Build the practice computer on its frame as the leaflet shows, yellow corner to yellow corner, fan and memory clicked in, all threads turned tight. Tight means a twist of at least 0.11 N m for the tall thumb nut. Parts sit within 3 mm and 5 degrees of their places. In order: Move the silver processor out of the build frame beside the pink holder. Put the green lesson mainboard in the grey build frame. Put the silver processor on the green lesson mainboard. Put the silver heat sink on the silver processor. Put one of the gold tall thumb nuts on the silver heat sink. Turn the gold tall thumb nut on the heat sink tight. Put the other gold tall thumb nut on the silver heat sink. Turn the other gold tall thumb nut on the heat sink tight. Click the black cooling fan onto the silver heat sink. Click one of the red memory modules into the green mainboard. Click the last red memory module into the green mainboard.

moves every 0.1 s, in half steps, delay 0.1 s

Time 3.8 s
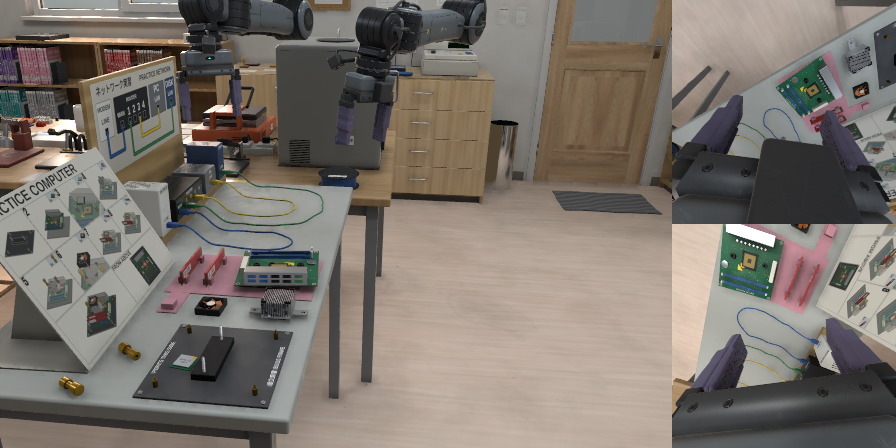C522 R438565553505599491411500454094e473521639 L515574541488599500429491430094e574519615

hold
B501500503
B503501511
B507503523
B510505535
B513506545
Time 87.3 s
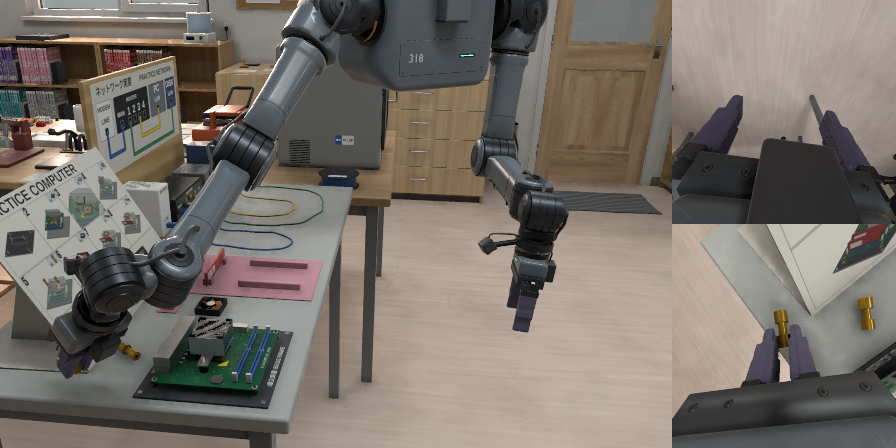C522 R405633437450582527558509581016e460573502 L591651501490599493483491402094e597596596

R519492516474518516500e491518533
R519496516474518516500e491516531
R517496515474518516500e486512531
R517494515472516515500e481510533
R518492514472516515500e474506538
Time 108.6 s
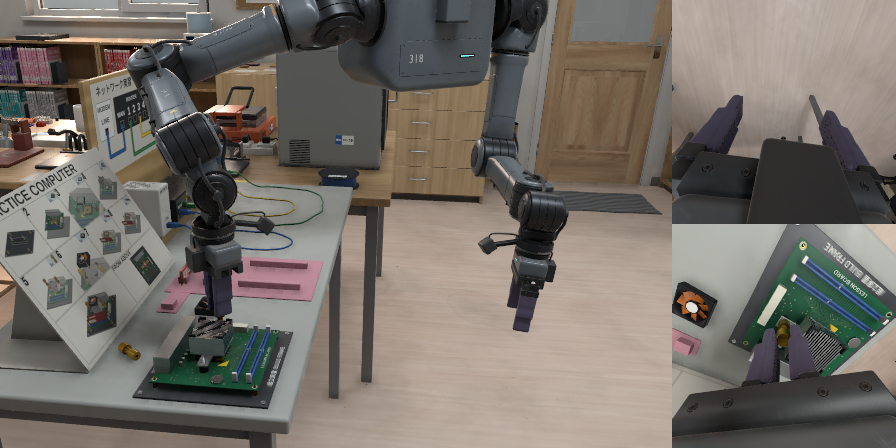C522 R454630468500600500561500421016e420540529 L591651501490599493483491402094e597596596

hold
R500498500500500500510
R500498500500500500507
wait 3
R499500503
R499502503500474500500
R500500500500430500500
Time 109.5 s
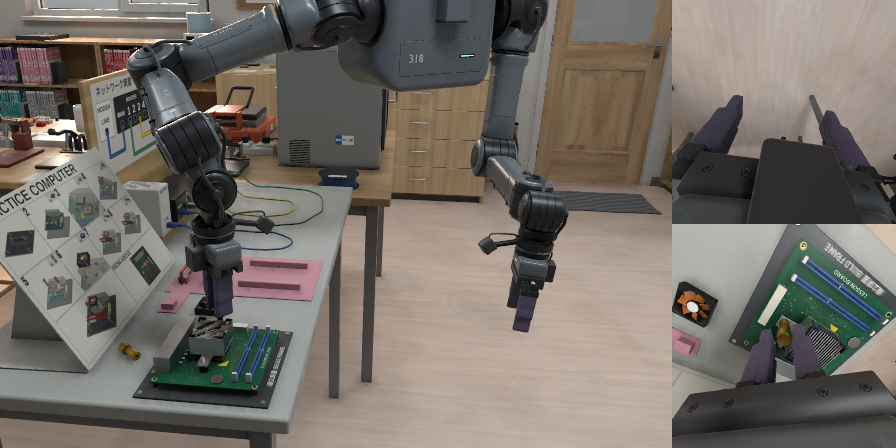C522 R454630469500600500567500426023e420540529 L591651501490599493483491402094e597596596

R500500500500402500500e496476489
R499500498500394500500
R500500500500392500500
R500500500500392500500
R502498499500392500500e499496498
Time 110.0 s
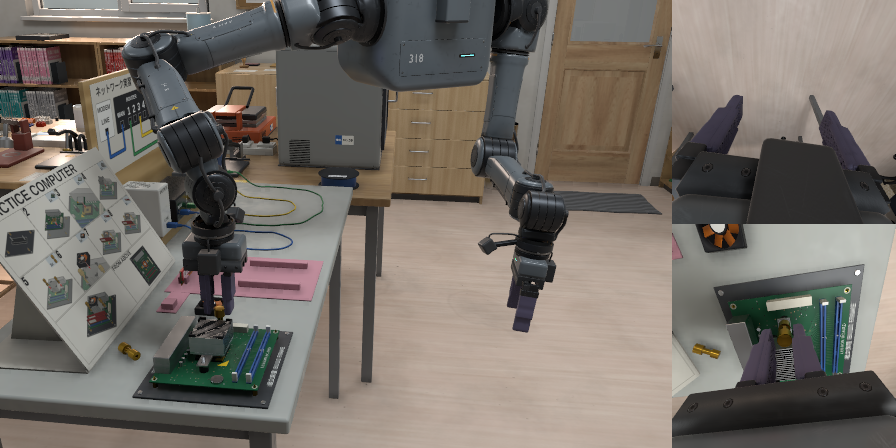C522 R454630469500600500599500515023e419534527 L591651501490599493483491402094e597596596

R500500500500392500500
R500500500500392500500e501500497
R500500500500392500500e500500500
R500500500500392500500
R500500500500392500500e500500500
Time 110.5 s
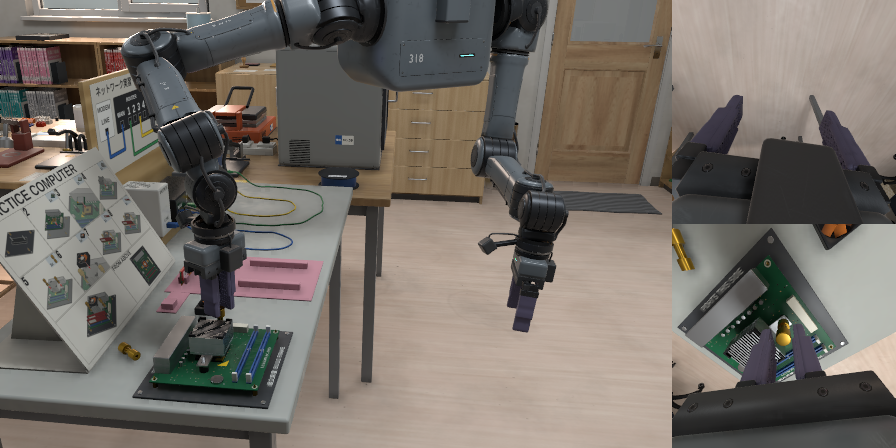C522 R454630469500600500538500593023e419534526 L591651501490599493483491402094e597596596

R500500500500392500500e500506504
R500500500500392500500
R500500500500392500500e501504502
R500500500500392500500
R501500502500392500500e499500503
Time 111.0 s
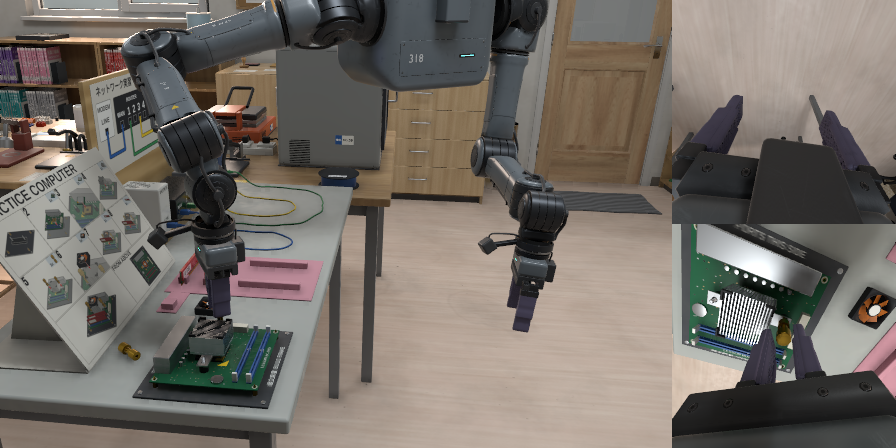C522 R454630469500600500440500580023e419534527 L591651501490599493483491402094e597596596

R500500500500392500500e500506504
R500500500500392500500
R500500500500392500500e499500503
R500500500500392500500
R500500500500392500500
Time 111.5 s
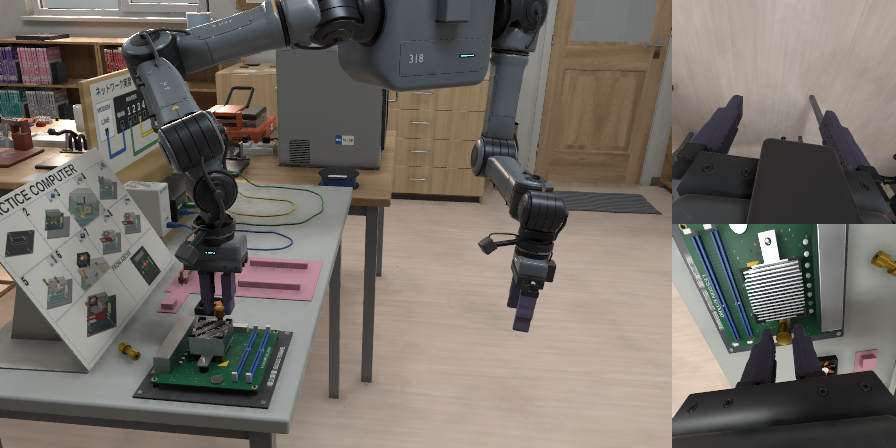C522 R454630469500600500401500489023e419534526 L591651501490599493483491402094e597596596

R500500500500392500500e500504504
R499500498500392500500
R500500500500392500500e498496501
R500500500500390500500e500506504
R500500500500392500500
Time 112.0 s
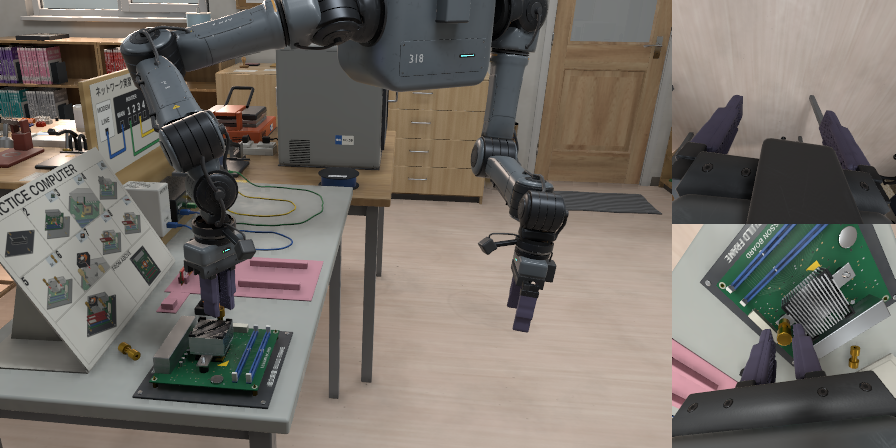C522 R454630468500600500459500409023e419534527 L591651501490599493483491402094e597597596

R501500502500392500500
R500500500500416500500
R499500498500460500500
hold
hold
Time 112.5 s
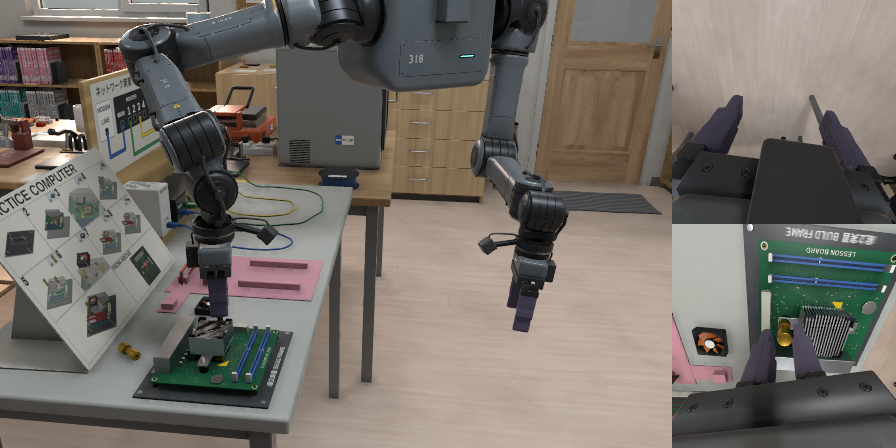C522 R454630469500600500517500401023e419532526 L591651501490599493483491402094e597597596

R500500500500500500477
hold
hold
hold
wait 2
R501500502502526499500
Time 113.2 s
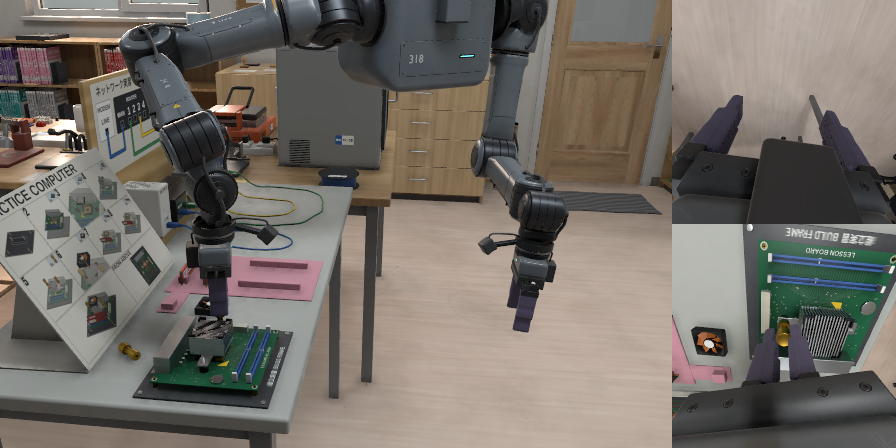C522 R454630468500600500517500401016e419532526 L591651501490599493483491402094e597597596

R501500502500570500500
R499500503500598500500
R499500503500606500500
R499500503500608500500
R501500502500608500500
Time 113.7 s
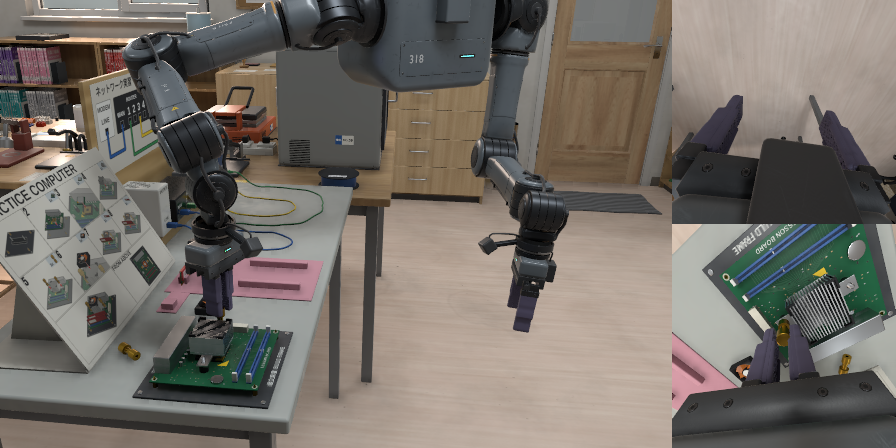C522 R454630468500600500429500430015e420537528 L592651501490599493483491402094e597597596

R499500503500608500500e502510506
R499500503500608500500e500498500
R499500503502608499500
R501500502502608499500e499496498
R501500502500608500500e497492499
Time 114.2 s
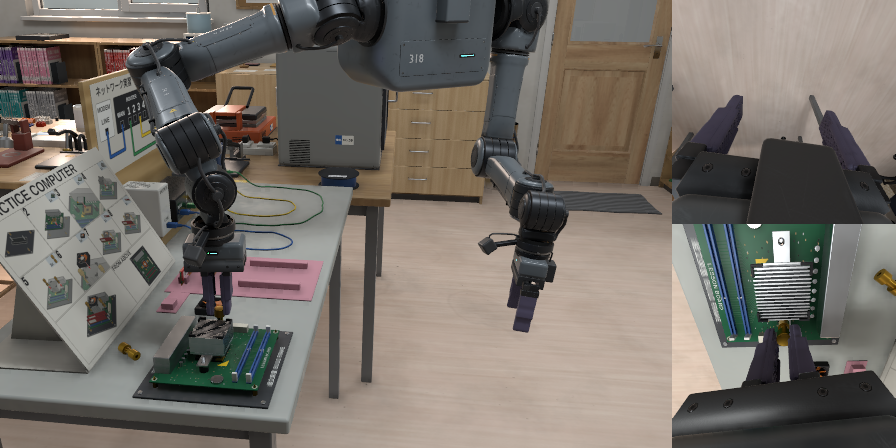C522 R454630468500600500401500516015e420539529 L591651501490599493483491402094e597596596

R501500502500608500500
R501500502500608500500e499498498
R501500502500608500500
R501498502502608499500e500500500
R501498502500608500500e499492496
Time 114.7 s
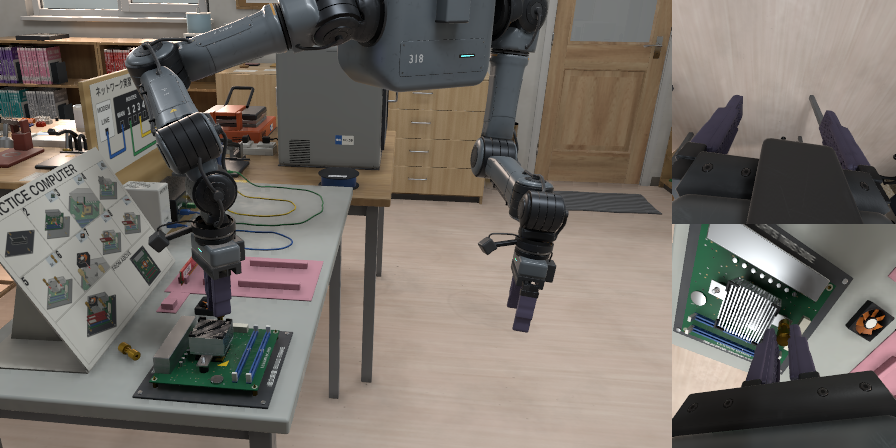C522 R454630468500600500463500593015e420539529 L591651501490599493483491402094e597596596

R501498502500608500500
R501498502500608500500e499496498
R501498502499608498500e499490496
R501498502499608498500
R501498502500608500500e499498498
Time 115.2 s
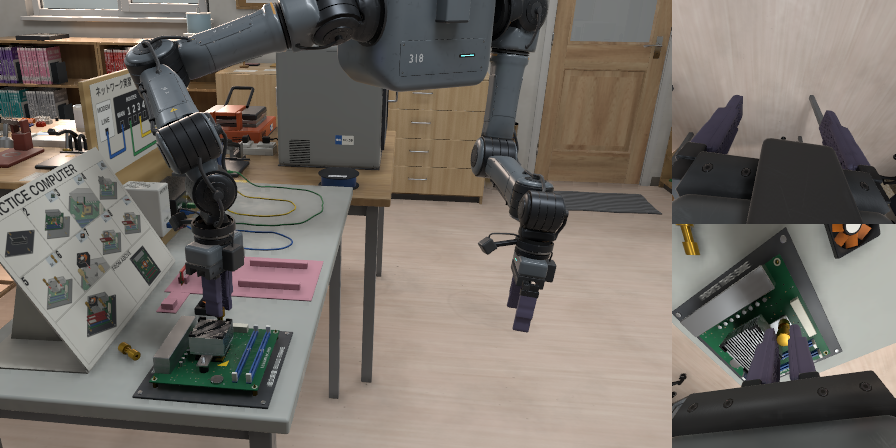C522 R454630468500600499561501579015e420539529 L591651501490599493483491402094e597596596

R501498502502608499500
R501498502502608499500e499498498
R501498502500608500500e499490496
R501498502500608500500
R501498502500608500500e501504502
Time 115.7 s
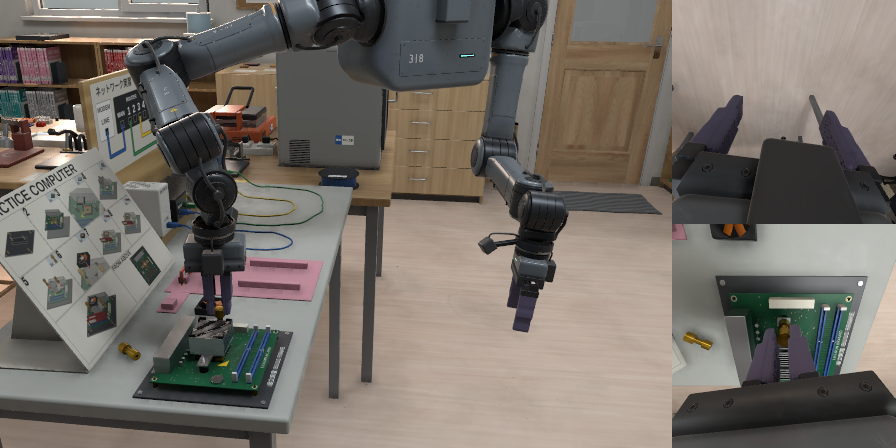C522 R454630468500600500598500478015e420539529 L591651501490599493483491402094e597596596

R501498502500608500500e499494496
R500498500500608500500
R501498502499584498500
R501498502499540498500
hold
